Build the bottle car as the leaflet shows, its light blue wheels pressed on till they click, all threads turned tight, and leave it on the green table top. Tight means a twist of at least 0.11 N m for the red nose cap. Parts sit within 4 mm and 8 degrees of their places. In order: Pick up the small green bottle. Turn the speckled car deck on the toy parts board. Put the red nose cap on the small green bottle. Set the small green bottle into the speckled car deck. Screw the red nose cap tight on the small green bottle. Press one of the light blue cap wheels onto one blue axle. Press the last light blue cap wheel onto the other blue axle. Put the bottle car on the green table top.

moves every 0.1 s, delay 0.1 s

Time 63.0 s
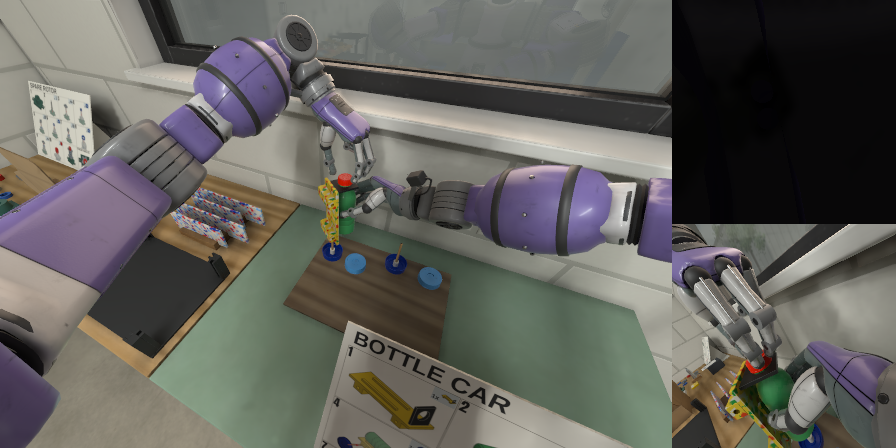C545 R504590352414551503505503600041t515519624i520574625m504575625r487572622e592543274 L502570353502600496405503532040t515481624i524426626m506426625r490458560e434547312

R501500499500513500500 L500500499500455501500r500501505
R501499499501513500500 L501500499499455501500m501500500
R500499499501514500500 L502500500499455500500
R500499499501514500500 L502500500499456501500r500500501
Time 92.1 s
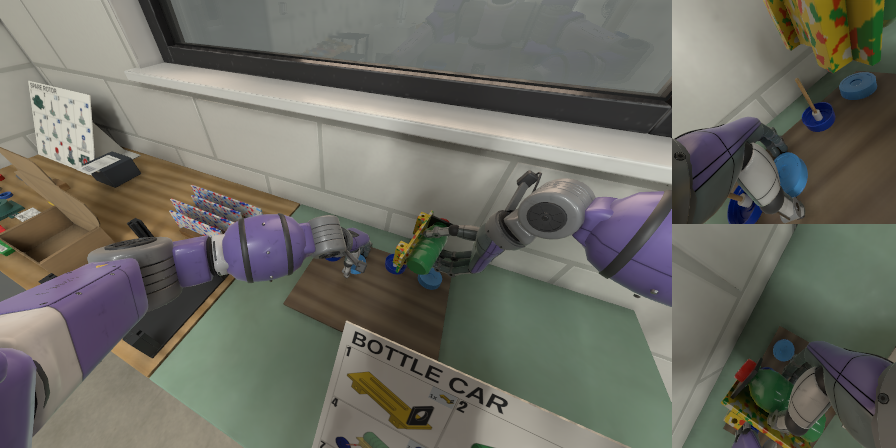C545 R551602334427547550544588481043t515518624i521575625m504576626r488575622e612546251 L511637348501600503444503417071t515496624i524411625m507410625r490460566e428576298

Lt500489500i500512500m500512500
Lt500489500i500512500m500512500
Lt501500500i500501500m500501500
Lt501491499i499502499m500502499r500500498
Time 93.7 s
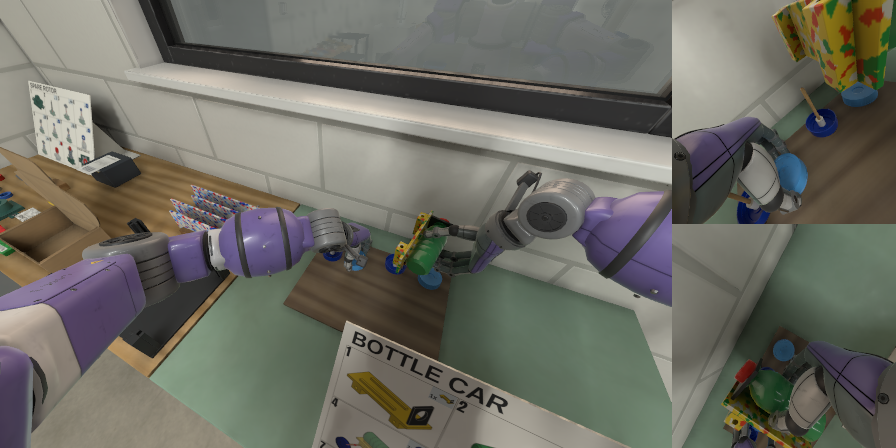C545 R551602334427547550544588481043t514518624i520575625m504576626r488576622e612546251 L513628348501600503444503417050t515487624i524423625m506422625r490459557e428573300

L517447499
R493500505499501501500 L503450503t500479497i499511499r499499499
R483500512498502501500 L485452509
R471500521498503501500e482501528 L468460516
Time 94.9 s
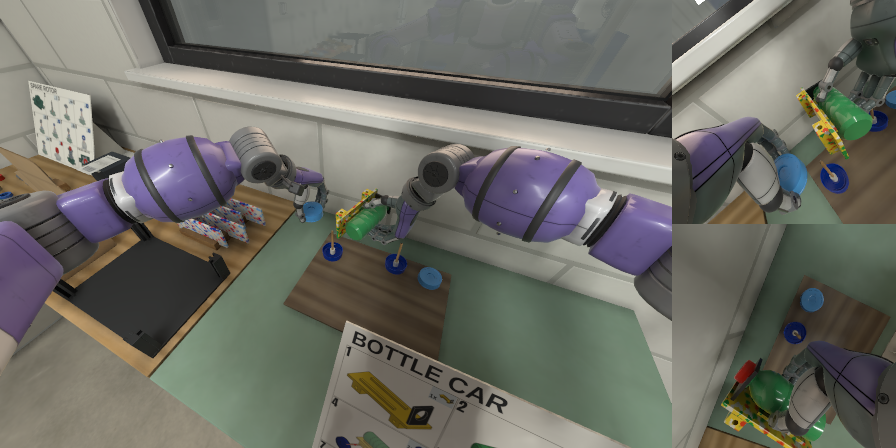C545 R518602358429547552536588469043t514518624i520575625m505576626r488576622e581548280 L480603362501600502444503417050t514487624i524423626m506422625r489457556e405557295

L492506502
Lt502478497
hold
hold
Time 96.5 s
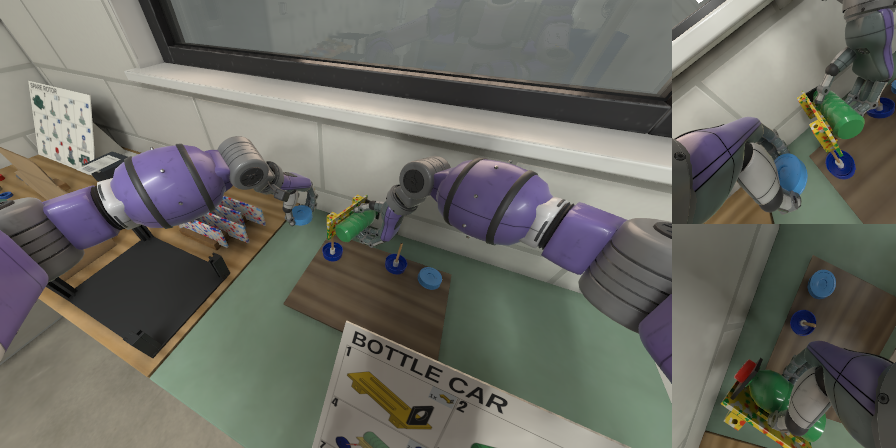C545 R515610361429547552534588466043t515518624i520575625m504576625r488575622e577553281 L476606363501600503444503417050t514487624i524423626m506422625r489457556e404557294

hold
R500507500
R500515500 L502500499
R500523499 L511500497t503478496i498511498
R500525500501500499500 L522500494500501499500
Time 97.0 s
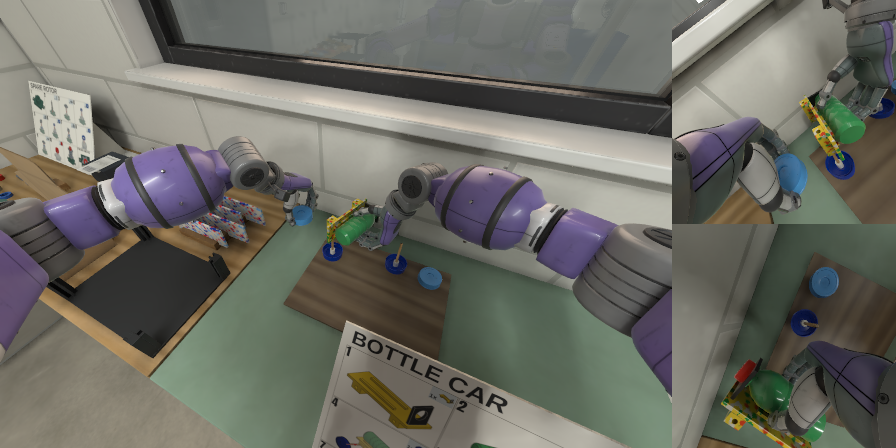C545 R515616361429547552534588467043t515518624i520575625m504576625r488575622e576556281 L478606362501600502445503417050t515487624i524423626m506422625r489457556e405557295

R500527500 L533500492
R501524500 L538501490
R500517500e495506500 L534506491e520507510
R500510500 L525511493500500499500
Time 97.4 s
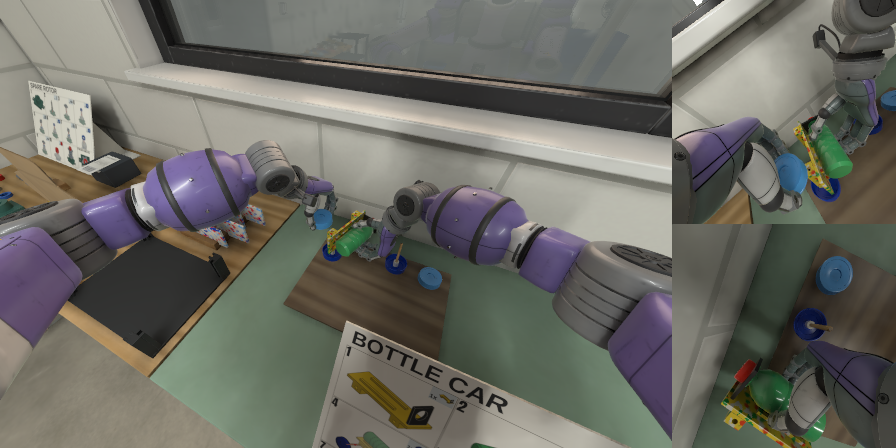C545 R515626361429547553535588467043t515518624i520575625m504576625r488575622e573560280 L492607359502600502444503417050t516487624i523423625m506422625r489457556e412561299

R500505500 L513514497
L505515498t501479497m500510498
L500509499
hold
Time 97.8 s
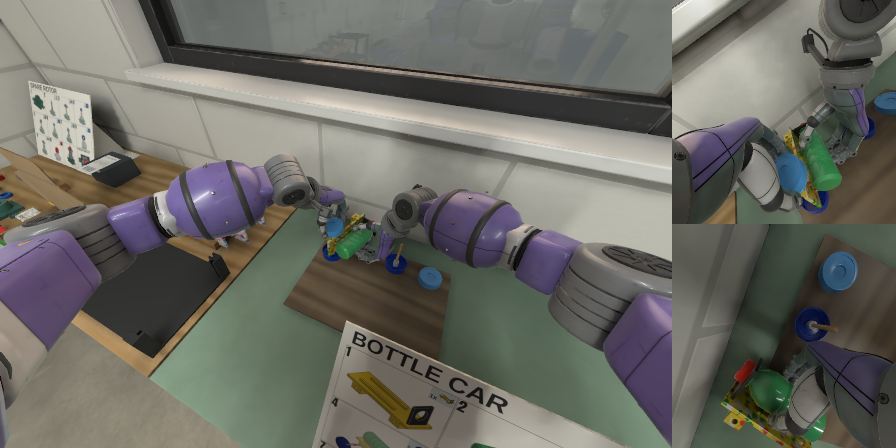C545 R515627361430548553535588467043t515518624i520575625m504576625r488575622e572561280 L496612358503600502444504417050t516487624i523423625m506422625r489457556e415563299

L500500500
hold
Lt500473495i499514498m500513497
L500500501500499501500t502458487i498522495m500520494r501500501
L501501502t504450482i498526493m500524492
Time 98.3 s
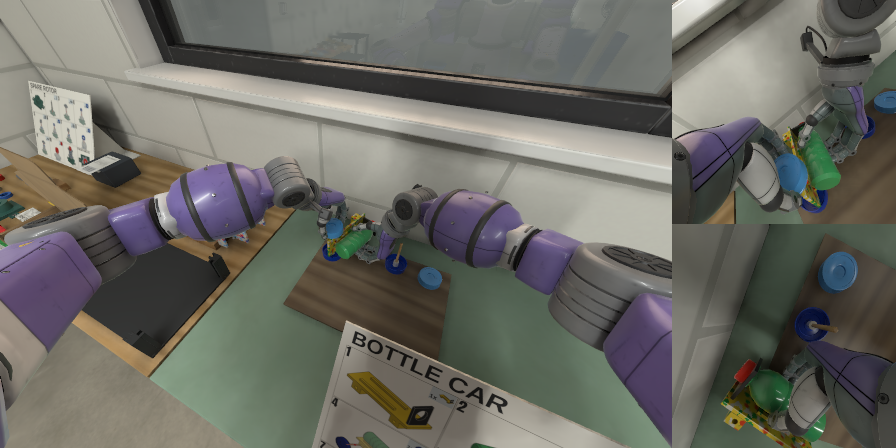C545 R515627361430548553535588467043t515518624i520575625m504576625r488575622e572561281 L496612358503600502444503417049t514487624i524423625m506422625r489457556e415563299

L501504502500500501500t505449480i497527492m499526491
L500508501
L499510500r500500499
L500511500
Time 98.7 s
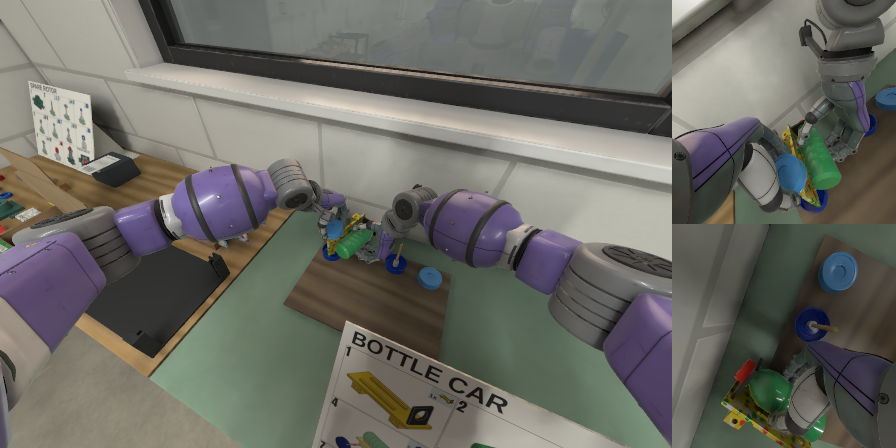C545 R515627361430548553535588467043t515518624i520575625m504576625r488575622e572561281 L496615358502600502444503417048t514486624i524423625m506422625r490457556e416565299

L500510500
L500512500t506452482i498526493
L499515500t506453483m500525492
L499517499
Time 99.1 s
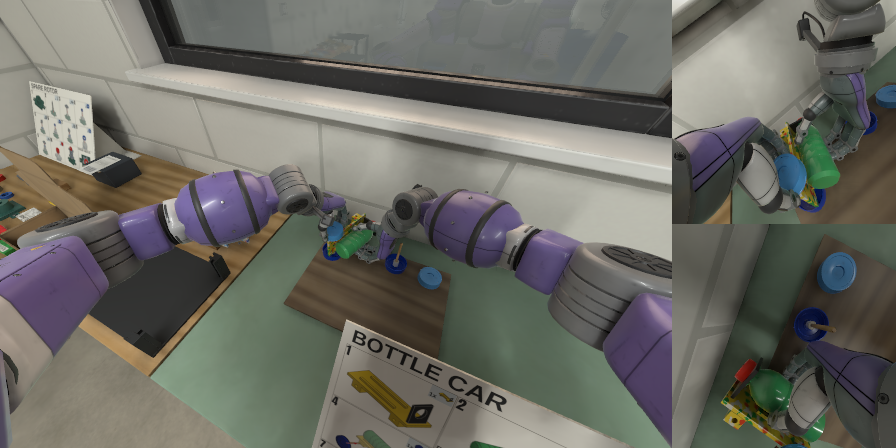C545 R515627361430548553535588467043t516518624i520575625m504576625r488575622e572561281 L496617359502600503444504417048t514487624i524425625m506423625r490457555e417566300

L499517499i497524494m500523492
hold
L499509499
L499502498
L499498499
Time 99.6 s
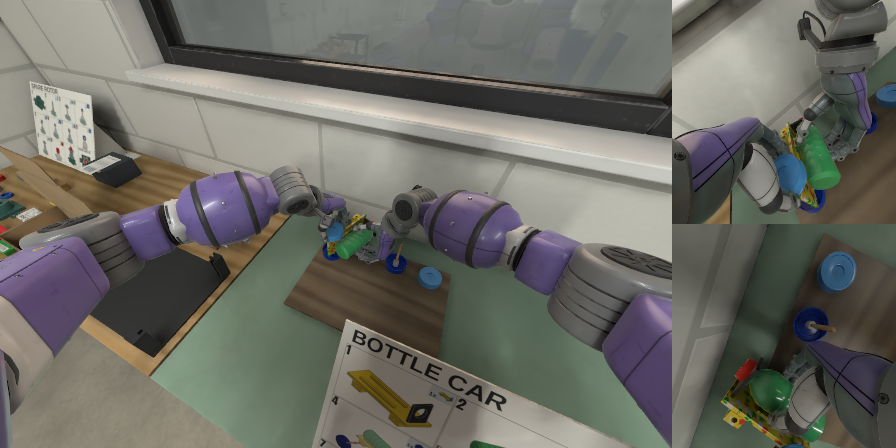C545 R515628361430548553535588467043t516518624i520575625m504576625r488575622e572561281 L496616359502600503444504417048t514487624i524425625m506423625r490457555e417566299

L499495499
Rt502542485i500477495r499492498 L499494499
Lt505453484
hold
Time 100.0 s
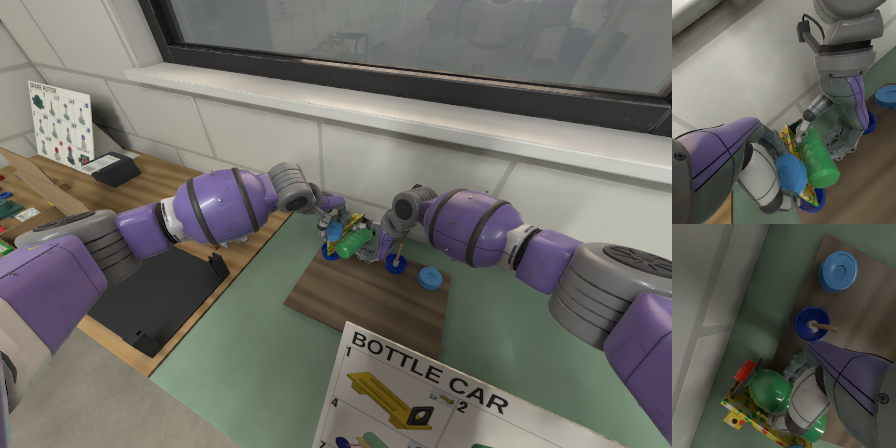C545 R515627361429547553535588467043t516517624i520575626m504576625r487575621e573561281 L496615358502600502444503417048t514487624i524425625m507423625r490457555e416565299

hold
Rt501541486i500478495r501493499 L500501500t503464491i498517496m499517495
L500502500t501487499i499506499m500506499
Rt501540487i500479495m501487496 L500502500500501500500t500501500i500499500m500499500
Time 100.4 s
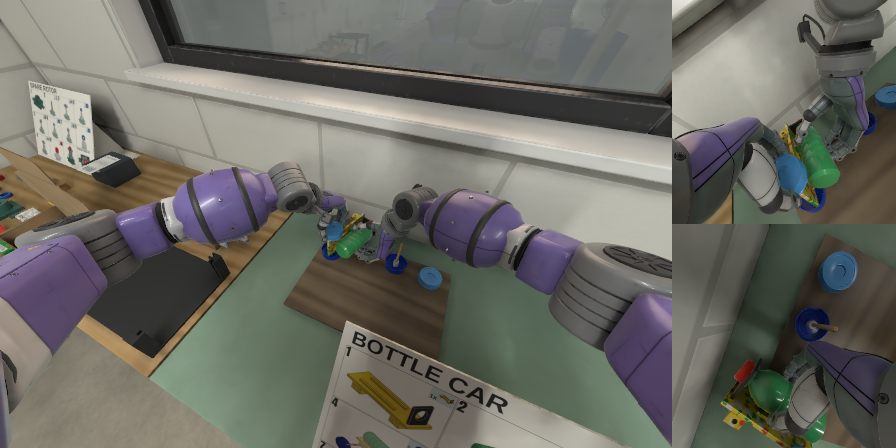C545 R515627361429547553535588467043t515517624i521575626m504575625r487575621e573561280 L496615358502600502444503417049t514488624i524424625m506423625r490457555e416565299

Lt500501500i500499500
Lt500501500i500498500m500498500
Lt500501500i500498500m500498500
Lt500505499i500495500m500495500r500501502
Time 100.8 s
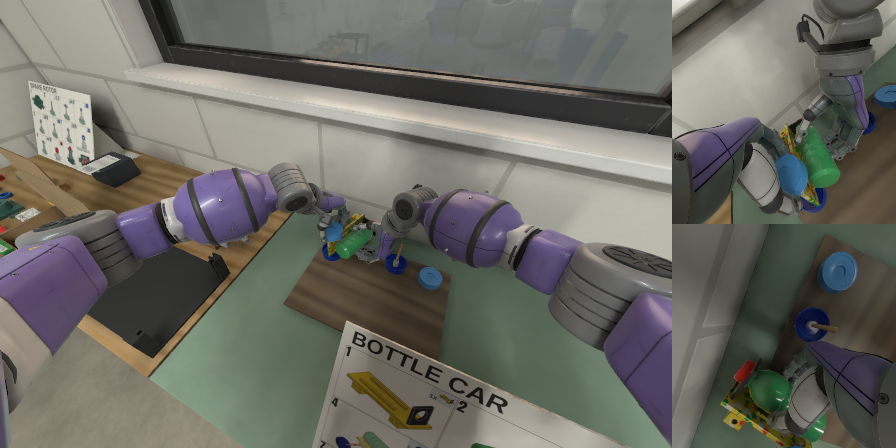C545 R515627361430548553535588467043t515517624i521575626m504576625r487575622e572561280 L496616358502600502443503418055t514491624i524422625m507420625r490457555e416565299

Lt501507500i500490500m500490500r500501505
Lt501505500r500501505
Lt501501500m500496500r500501506
Li499498500m500499500r500501505
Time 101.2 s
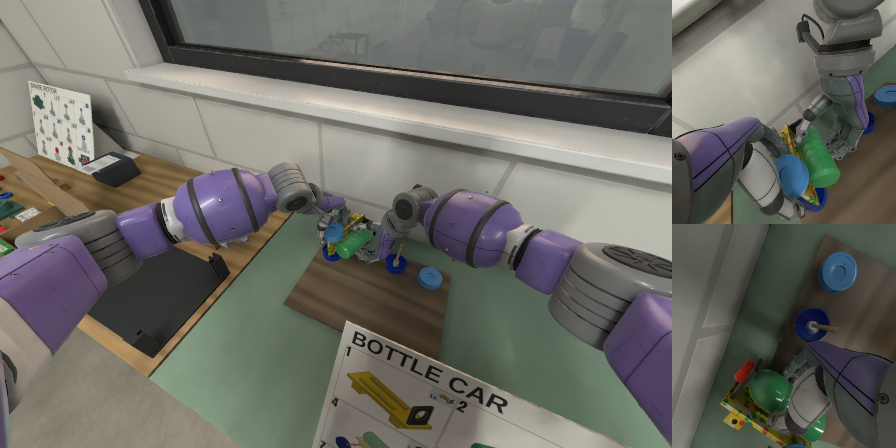C545 R515627361430548553535588467043t515517624i521575626m504576625r487575622e572561281 L496616358502600502443503418070t515496624i524412625m507411625r490459561e416565299

L500494500t500501500i499498500m500498500r500501504
Rt500539487i500480495 L500484500
L501471502499506501500r500500501e498483507
R500499500 L502464504498513503500r500500501e501476511
